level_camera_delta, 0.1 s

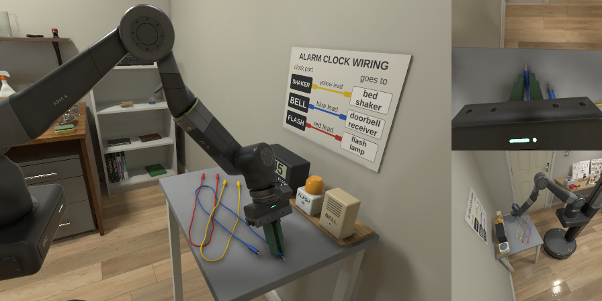R 137 473 493, 25 88 -40, -84 0 -54, 10. Base. Camera 489, 1 40 92, 100 -2 0

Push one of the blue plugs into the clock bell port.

R500490501500500500491 B500500500
